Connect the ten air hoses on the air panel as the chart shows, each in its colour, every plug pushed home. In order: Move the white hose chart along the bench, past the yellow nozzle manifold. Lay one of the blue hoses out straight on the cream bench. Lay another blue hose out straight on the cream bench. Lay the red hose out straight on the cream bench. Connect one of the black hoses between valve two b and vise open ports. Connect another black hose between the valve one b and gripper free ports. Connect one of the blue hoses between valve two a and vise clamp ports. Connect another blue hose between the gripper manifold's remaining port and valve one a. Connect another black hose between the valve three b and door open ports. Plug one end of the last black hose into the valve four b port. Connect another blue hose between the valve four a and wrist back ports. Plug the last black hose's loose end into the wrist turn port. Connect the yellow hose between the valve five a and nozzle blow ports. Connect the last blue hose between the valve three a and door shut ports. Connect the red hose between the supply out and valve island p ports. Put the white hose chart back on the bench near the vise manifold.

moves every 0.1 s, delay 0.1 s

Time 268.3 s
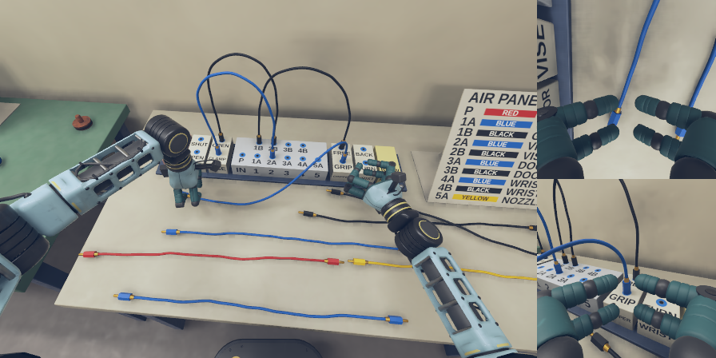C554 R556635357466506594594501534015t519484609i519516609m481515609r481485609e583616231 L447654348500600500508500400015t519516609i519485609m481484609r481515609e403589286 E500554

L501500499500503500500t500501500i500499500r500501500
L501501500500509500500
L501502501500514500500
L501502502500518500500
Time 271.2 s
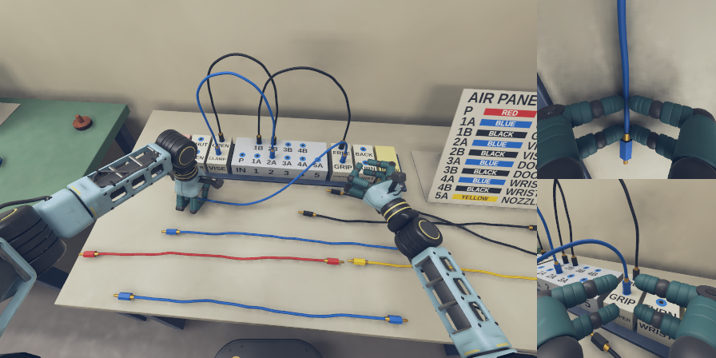C554 R556635358466506594594501534015t519484609i519516609m481515609r481485609e583616232 L447665350499600501475500403002t519509609i519490609m481490609r481511609e408591287 E500554

Lt500499500i500503500
Lt500498498i500504497m500506497r500494497
Lt500495496i500508494m500510494r500490494
Lt500493494i500511491m500512491r500488491
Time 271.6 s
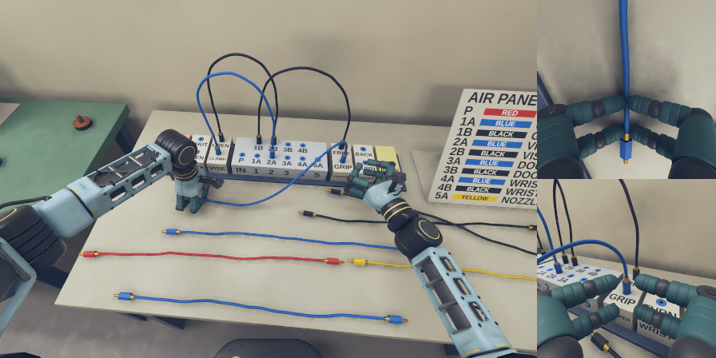C554 R556635358466506594594501534015t519484609i519516609m481515609r481485609e582616232 L447665350500600500475500403001t519508609i519491609m481490609r481510609e408591287 E500554

Lm500511492r500489492
hold
Li500510493
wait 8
L500498499
L499494499
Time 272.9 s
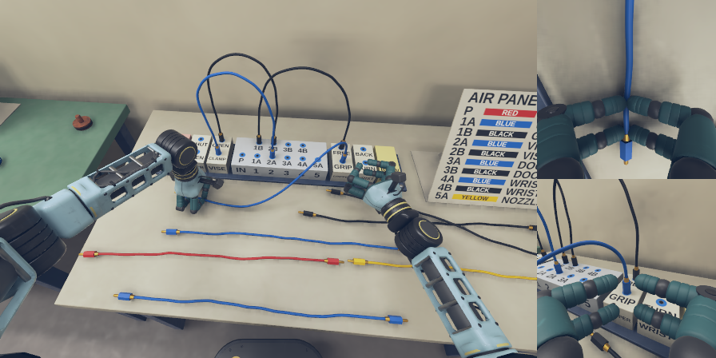C554 R556635358466506594594501534015t519484609i519516609m481515609r481485609e583616231 L447665350499600500475500403000t519508608i519492608m481491608r481509608e408591287 E500554

L500488499
L501482499t500495497i500507495m500508495r500492495
L502482498t500497498i500504497m500505497r500495497
hold
